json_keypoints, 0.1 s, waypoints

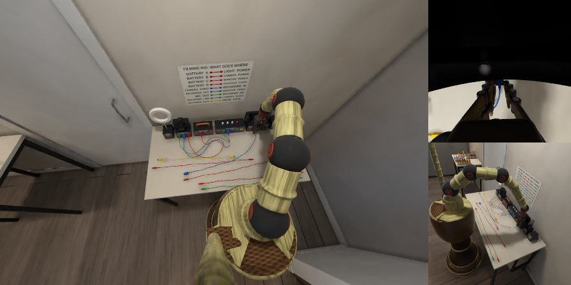R 665 -236 54, 2 -1 -100, 1 -100 1, 20. Base. Head -6 61. Camera 44 181 1052, 48 -5 -88, -11 -99 0
{"arm": {"points": [662.5, -235.0, 174.3, 664.8, -215.9, 54.2, 665.2, -255.5, 54.5]}, "base": [0.0, 0.0, 0.000], "head": [-0.109, 1.065]}

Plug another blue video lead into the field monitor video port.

{"arm": {"points": [661.1, -235.4, 173.6, 665.1, -211.4, 53.7, 665.2, -259.2, 53.7]}, "head": [-0.120, 1.065]}
